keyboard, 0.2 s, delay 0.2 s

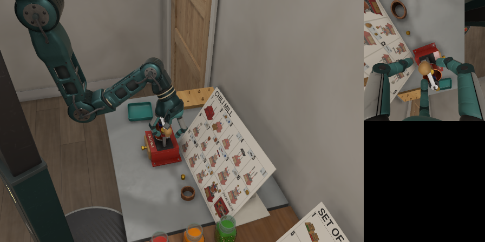R -25 826 868, -4 99 9, -83 -9 55, 58, tips 0 -37 152, 32 19 152, -33 19 152. Base. Camera 1025, 2 67 74, 100 -3 0

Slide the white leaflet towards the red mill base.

> r9 z2
